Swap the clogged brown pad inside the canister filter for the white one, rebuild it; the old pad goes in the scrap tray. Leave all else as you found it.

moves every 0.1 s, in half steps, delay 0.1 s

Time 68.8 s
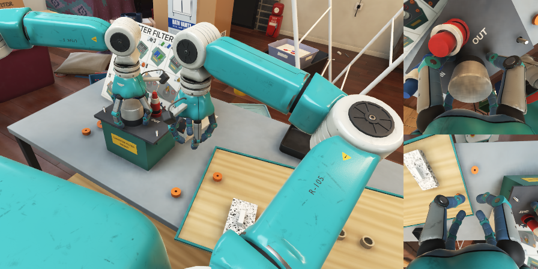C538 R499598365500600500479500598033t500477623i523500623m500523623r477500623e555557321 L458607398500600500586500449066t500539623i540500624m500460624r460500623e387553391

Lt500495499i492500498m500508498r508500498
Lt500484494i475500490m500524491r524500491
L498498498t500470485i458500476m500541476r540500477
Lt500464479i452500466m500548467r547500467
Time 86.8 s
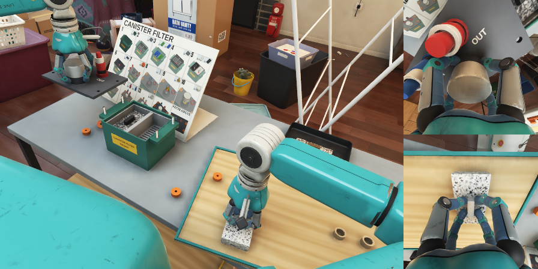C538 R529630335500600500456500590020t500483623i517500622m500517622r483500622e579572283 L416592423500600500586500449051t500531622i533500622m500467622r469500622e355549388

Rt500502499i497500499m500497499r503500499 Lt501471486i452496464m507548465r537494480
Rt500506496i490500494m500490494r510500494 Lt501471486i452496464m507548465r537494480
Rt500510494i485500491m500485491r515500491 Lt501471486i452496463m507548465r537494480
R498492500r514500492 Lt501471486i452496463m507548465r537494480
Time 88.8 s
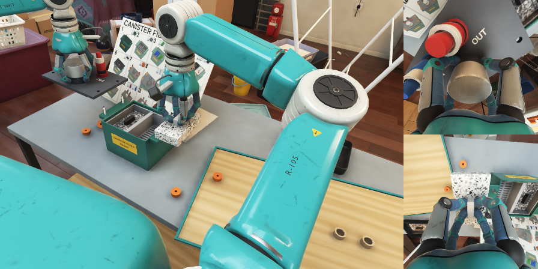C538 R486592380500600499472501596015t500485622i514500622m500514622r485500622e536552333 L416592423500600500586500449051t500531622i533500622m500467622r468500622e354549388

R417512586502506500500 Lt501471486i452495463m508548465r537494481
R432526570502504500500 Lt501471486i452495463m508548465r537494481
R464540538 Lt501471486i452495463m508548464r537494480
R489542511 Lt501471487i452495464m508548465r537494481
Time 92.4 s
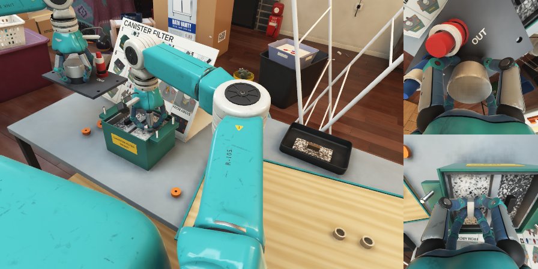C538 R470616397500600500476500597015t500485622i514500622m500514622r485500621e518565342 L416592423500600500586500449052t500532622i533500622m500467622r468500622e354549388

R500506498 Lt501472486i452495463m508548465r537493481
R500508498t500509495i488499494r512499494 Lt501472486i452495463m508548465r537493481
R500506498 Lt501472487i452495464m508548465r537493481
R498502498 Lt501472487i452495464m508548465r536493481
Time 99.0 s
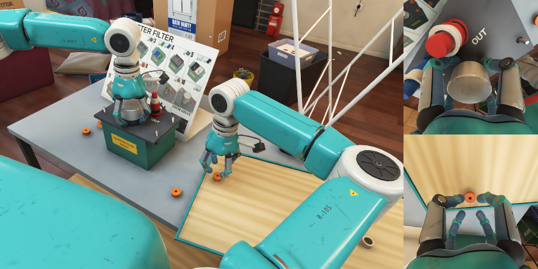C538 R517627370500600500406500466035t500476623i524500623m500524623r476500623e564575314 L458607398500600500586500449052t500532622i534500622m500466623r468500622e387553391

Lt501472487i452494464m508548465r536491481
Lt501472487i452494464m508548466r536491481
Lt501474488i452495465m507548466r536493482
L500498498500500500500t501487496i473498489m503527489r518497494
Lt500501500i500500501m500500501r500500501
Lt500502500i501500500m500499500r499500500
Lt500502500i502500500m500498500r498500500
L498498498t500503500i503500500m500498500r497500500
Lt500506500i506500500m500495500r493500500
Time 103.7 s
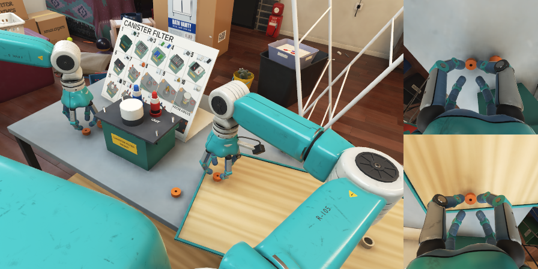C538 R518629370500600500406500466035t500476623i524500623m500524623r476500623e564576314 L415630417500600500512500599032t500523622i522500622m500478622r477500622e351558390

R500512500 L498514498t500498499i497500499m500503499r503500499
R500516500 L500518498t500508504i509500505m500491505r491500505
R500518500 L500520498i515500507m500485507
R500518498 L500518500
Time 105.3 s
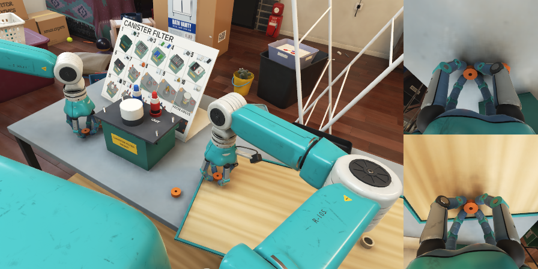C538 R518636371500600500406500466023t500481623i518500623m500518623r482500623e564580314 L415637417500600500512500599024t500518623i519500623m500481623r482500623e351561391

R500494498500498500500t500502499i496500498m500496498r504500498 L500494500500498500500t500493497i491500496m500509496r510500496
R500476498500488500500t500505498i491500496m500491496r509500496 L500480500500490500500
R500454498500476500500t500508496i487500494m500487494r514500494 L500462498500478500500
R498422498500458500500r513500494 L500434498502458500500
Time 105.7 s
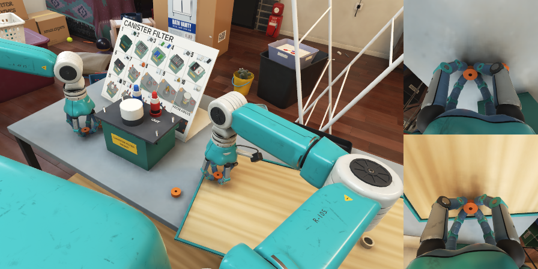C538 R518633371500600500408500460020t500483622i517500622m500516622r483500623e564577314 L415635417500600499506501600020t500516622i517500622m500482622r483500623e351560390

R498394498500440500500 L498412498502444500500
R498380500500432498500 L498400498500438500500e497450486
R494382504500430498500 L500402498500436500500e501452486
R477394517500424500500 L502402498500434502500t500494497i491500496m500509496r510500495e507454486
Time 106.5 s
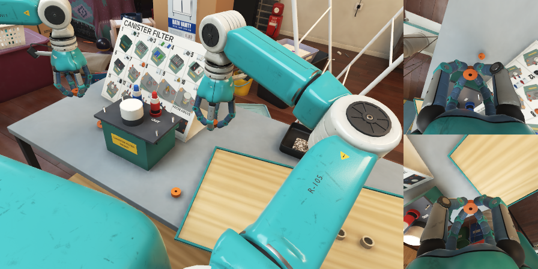C538 R506594381500600499490499400019t500483622i517500622m500516622r484500623e547557328 L419597415500600500421500561020t500516622i517500622m500483622r484500622e355540385

R414494569502434500500e403500559 L576480462502432500500
R427498556502446500500e414498543 L566496466502446500500
R446504541502460500500 L550504473500462500500
R467512526502476500500 L529512484500478498500
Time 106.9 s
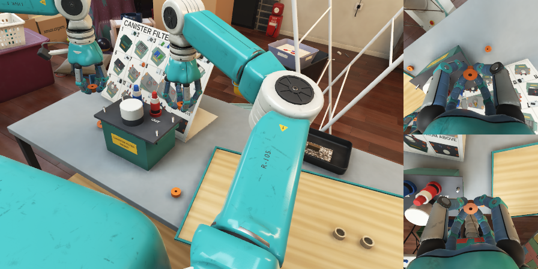C538 R489594394500600499535499406019t500483622i517500622m500516622r484500623e528556338 L434593408500600500402500519020t500516622i517500622m500483622r484500622e367536385

R483518515502488500500 L514516493500490498500
R494516506502494500500 L504514496500496500500
R498510500 L500508498500498500500
R500504498 L498504498
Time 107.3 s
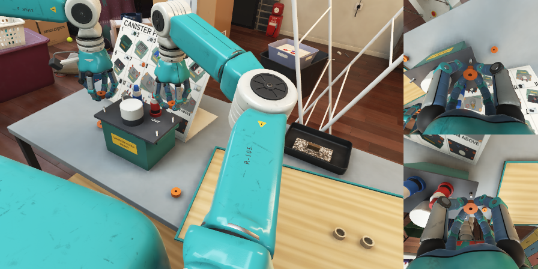C538 R486598398500600499544499410019t500483622i517500622m500516622r484500623e526558339 L437597406500600500401500511020t500516622i517500622m500483622r484500622e368537386

R500502498 L498500498
hold
hold
hold
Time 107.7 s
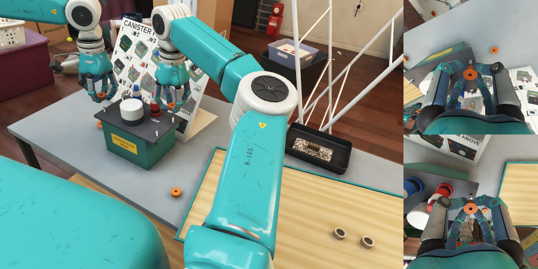C538 R486598398500600500544500410019t500483622i517500622m500516622r484500623e526559339 L437597406500600500401500511020t500516622i517500622m500483622r484500622e368537386

L500498498
R500500498 L500502498
R500506498 L500506500
R500508498 L498508500
R502506498 L500508498
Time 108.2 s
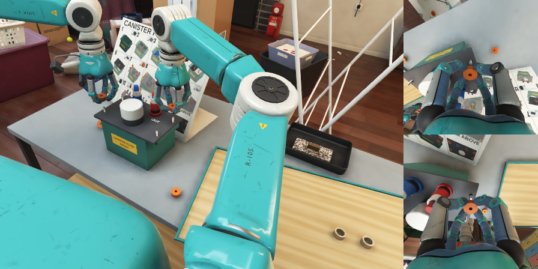C538 R486600398500600500544500410019t500483622i517500622m500516622r484500623e527560339 L437598406500600500401500511020t500516622i517500622m500483622r484500622e368538386

R502506498 L500508498
R500508498 L500508498
R500508498 L498508498
R498506498 L498508498
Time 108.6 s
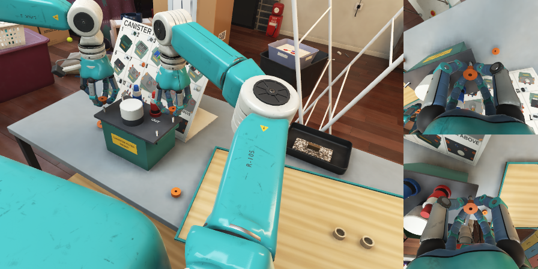C538 R486602398500600500544500410019t500483622i517500622m500516622r484500623e527561339 L437601406500600500401500511020t500516622i517500622m500483622r484500622e368539387

R498506498 L500506498
R498508498 L500508498
R500508500 L500508498
R500506500 L498508498
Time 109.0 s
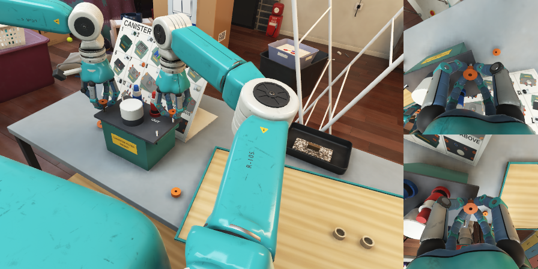C538 R486604398500600500544500410019t500483622i517500622m500516622r484500623e528562339 L437603406500600500401500511020t500516622i517500622m500483622r484500622e368540387

R500506498 L498508498
R500510498 L500508500
R500508498 L500508498
R500506498 L498506498
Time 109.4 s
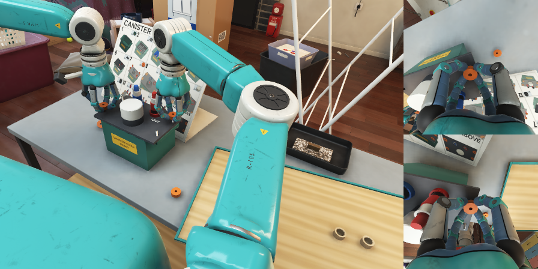C538 R486606398500600500544500410019t500483622i517500622m500516622r484500622e528563339 L437606407500600500401500511020t500516622i517500622m500483622r484500622e368541388

L498504498
R500500500 L500500498
hold
hold
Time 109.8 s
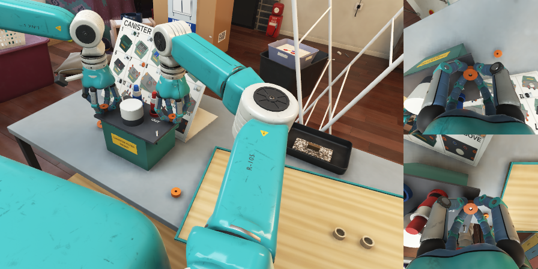C538 R486607397500600500544500410019t500483622i516500622m500516622r484500623e528564339 L437607407500600500401500511020t500516622i517500622m500483622r484500622e368541388

R502498498506500508500 L500498498500528502500t500493497i489500495m500512494r511500495
R502498498511500517500 L500498498500556502500
R504498498513500521500 L500498498498574500500
R502498498511504519500i489499495m500489495r512499494 L498498498498584500500
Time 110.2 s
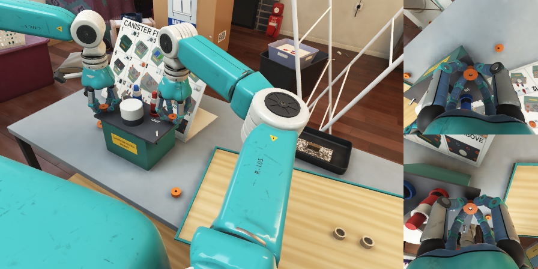C538 R486607397490599506543510410019t500483622i516500622m500516622r484500623e534566337 L437607407500600500411500545020t500516623i517500622m500483622r484500622e368543389

R502498498503528514500 L498498498500590500500
R500498500495554510500i490499496m500490496r513499494e508496496 L498498498500590500500
R500498500490578507500t500508496i490499496r513499493 L498498498500590500500e498510504
R500498500485594509500i490499496r513499493 L498498498500590500500
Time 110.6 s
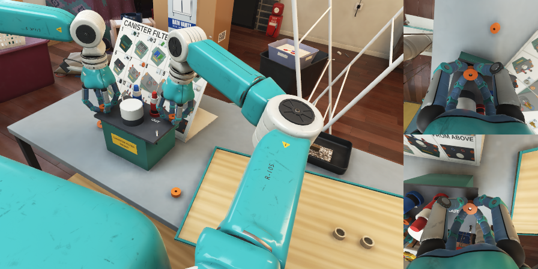C538 R486607397486599509507510401020t500483622i516500622m500516622r483500623e537566336 L437607407500600500460500591020t500516623i517500622m500483622r483500622e367546390

R500498500485600511500i490499496r514499493 L498500498500590500500
R500498500483604509500i490499496r514499493 L498500498498590500500
R500498500483604509500t500507497i490499496m500489495r514499493 L498498498498590502500
R500498500485602509500i490499496r514499493e502494498 L498498498500590500500e500506502
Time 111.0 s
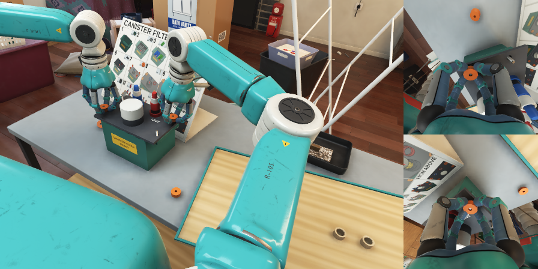C538 R486607397486599508436497424019t500484622i516500622m500517623r483500623e537566336 L437607407500600500527500596020t500516623i517500622m500483622r483500622e367549391

R500498500485604511500i490499496r514499492 L498500498500590500500
R500498500485604511500i490499496m500488494r514499492 L498498498500590500500
R500498500483602509500i490499496r514499493 L498500498500592500500
R500498500483602509500e500492498 L498500498500592500500
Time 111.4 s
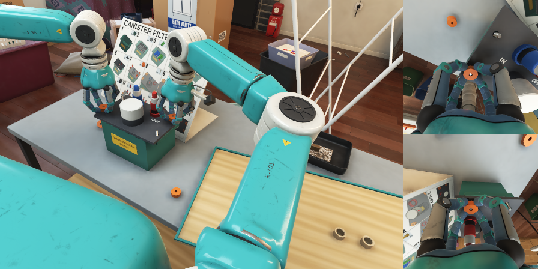C538 R486607397485599509401486492019t500484622i516500622m500517623r484500623e537565336 L437607406500600500582500557020t500516623i517500622m500483622r484500622e367551391

R500498498485602509500 L498498498500590500500
R500498498485602509500 L500498498500590502500
R500498500485602511500 L500500498498590502500
R500498500485602511500e502496498 L498500498498590500500
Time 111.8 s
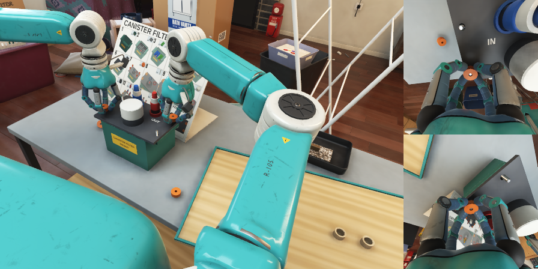C538 R486607397486599509426483565019t500484622i517500623m500517623r484500622e537564335 L437607406499600500600501492020t500516623i517500622m500483622r484500622e367554392

R500498498485602511500t500506498i488499495r512499494 L498498498500590500500
R500498498483602509500 L500500498500590500500
R500498500483602511500e500490500 L500500498498590500500
R498498500485602511500 L500498498498590500500e502508502
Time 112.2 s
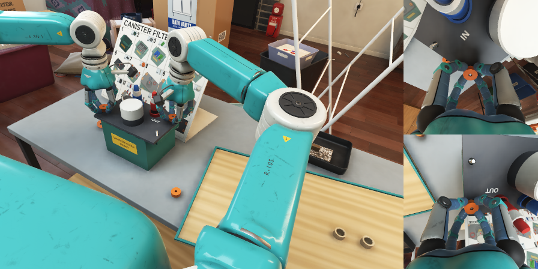C538 R486607397485599508494491599019t500484622i517500623m500516623r485500622e537562335 L437607406500600500572500430020t500516622i517500622m500483622r484500622e367556393

R500498498485600509500t500505498i489499495m500489495r510499496 L500500498500590500500
R498498498485600509500t500507497i487499493m500488494r511499495 L500500498500590500500
R498498500485602509500t500504498i491499495m500492496r507499497 L500498498498590500500t500494497i490501495m500510495r510501496
R500498500485602511500i491499495 L500500498498590500500t500493496i489501494m500512494r511501495
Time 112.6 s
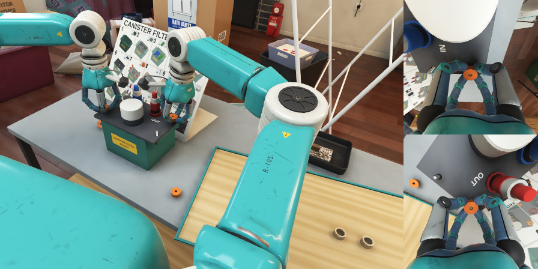C538 R486607397486599509565503576020t500483622i517500623m500516622r484500622e537560335 L437607406500600500511500401020t500516622i517500622m500483622r484500623e367558393

R498498500485602511500i491499496m501493497r507499498 L500500498500592500500t500493497i489501495r511501495e498502500
R498498500485602511500t500506497i490499495m501492497r509499497 L500498498500592500500i489501495r511501495
R500498500483602509500t500507497i489499494m501491496r510499496e496488500 L500498498500590500500i489501495r511501495
R498498500483602509500i488499494m501490496r512499495 L500500498498590500500
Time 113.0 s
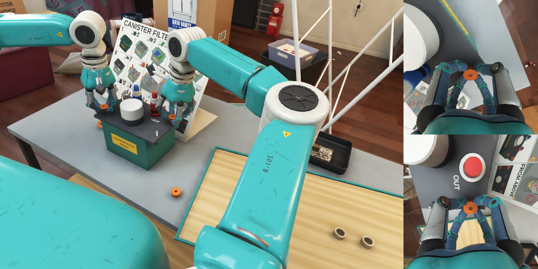C538 R486608397485599508599514507020t500482623i517500623m500516622r484500622e537559335 L437607406500600500445500416020t500516622i517500622m500483622r483500623e366559393

R498498500485602509500t500508496i488499494m501490496r512499495 L500500498498590500500i489501495r511501495
R500498498487594509500i489499494m501490496r512499495 L500500498500584500500i489501495r511501495
R500498500492560506500i489499495r512499495 L500500498500552500500i489501496r511501495
L500500498500518500500i489501495r511501495
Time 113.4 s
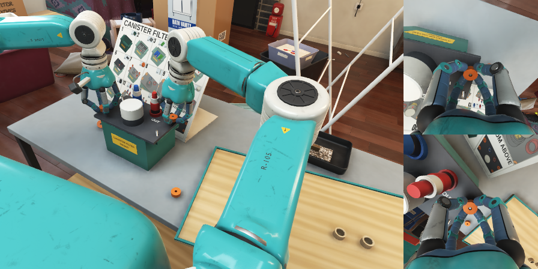C538 R486608397486599509582517446020t500483623i516500622m500516622r483500623e537557334 L437607407500600500409500458020t500516623i517500622m500483622r483500623e367561394

Ri489499495r512499494 Li489501495r511501495
Ri489499495r512499494 Li489501495m500511495r511501495
Ri489499495r512499494 L500498498500500500500i489501495r511501495
Ri489499495r512499494 Li489501495r511501495
Ri489499495r512499494 Li489501495r511501495
Ri489498495r512498494 Li489501495r511501495
Rt500507497i491499496m500492497r510499496 Li491501496m500510496r510501496
R500498500502490500500t500503499i496499499m500496499r504499499 L500498498500490500500t500497499i496501499m500504499r504501499
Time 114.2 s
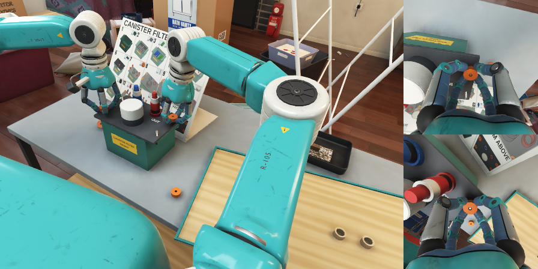C538 R486608397486599508581517444020t500483623i516500622m500516622r483500623e537557334 L437607407500600500408500460020t500516623i517500622m500483622r483500623e367561394

R500498500504476500500t500499500i501500500m500501500r499500500 L500500498500476500500t500501500i501500500m500499500r499500500
R500498498510444497500t500498500i502500500m500502500r498500500 L500500498500444500500t500502500i502500500m500498500r498500500
R500496498516408493500t500497500i503500500m500503500r497500500 L500500498500408500500t500503500i503500500m500497500r497500500
R500494498519390489500t500496500i504500500m500504500r497500500 L500500498500390500500t500504500i504500500m500496500r497500500
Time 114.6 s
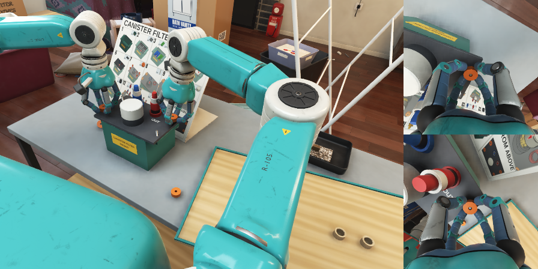C538 R486607397485598509597517483025t500480623i519500623m500518622r481500623e538559334 L437607406499600500433500426025t500519623i519500622m500480622r480500623e367560394

R500492498519388489500e500506502 L500498498502386500500
R500494498517388489500r498500500e500504500 L498496500502386500500t500503500m500499500r497500500
R500496498517388489500i502500500m500502501r498500500 L498496498502388498500i502500500m500499500
R500498498517388489500i502500500m500502501r498500500 L500496498502388498500i502500501m500499501
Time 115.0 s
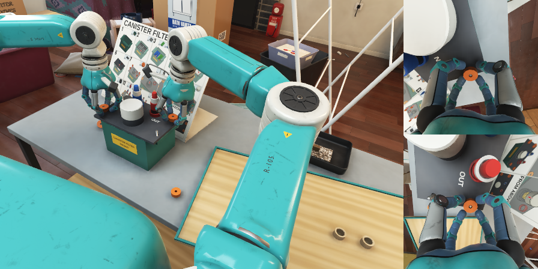C538 R487607397485599509576506564031t500477623i522500623m500521622r478500623e538561335 L437607406500600500512500401031t500523623i522500622m500478622r478500623e366559393

R498498498517388491500t500499500m500502501r498500500e500506500 L500496498500388500500t500501500e500482496
R498498498519386491500 L500498500500386500500r499500500
R500496498519386489500 L498496500502386500500m500499500
R500498498519388489500m500501500 L498496498502388500500
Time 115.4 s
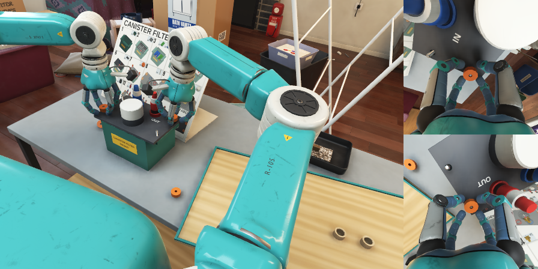C538 R487607397485598509501491600033t500476623i523500623m500523623r477500623e538563335 L437607406500600500583500445033t500523623i524500623m500477623r477500623e367555392

R498498498517388489500e498506502 L500496498500386500500
R500498498517388489500 L500498498500386500500
R500496500519388489500 L498498498502388500500
R500496498519386489500e500506502 L498498498502388500500
